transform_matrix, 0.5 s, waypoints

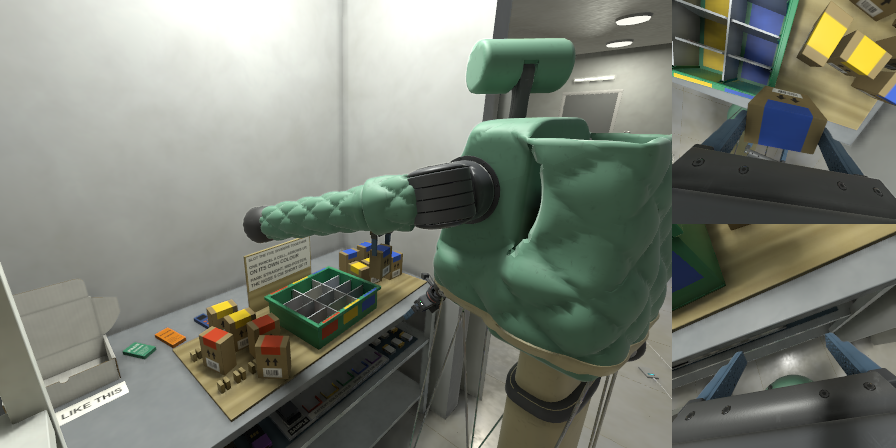R 382 -98 37, 57 0 -82, 0 -100 0, 110. L 551 -50 264, 0 0 -100, 29 -96 0, 94. Base. Camera -340 812 769, 78 -55 -31, -58 -81 -1
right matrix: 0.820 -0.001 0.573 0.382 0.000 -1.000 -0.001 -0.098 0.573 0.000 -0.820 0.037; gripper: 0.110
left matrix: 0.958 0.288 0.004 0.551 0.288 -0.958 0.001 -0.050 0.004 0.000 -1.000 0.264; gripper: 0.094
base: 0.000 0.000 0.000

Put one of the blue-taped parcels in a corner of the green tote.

right matrix: 0.819 -0.001 0.573 0.382 0.000 -1.000 -0.001 -0.097 0.573 0.000 -0.819 0.037
left matrix: 0.977 0.215 0.004 0.547 0.215 -0.977 0.003 0.054 0.005 -0.002 -1.000 0.265; gripper: 0.088
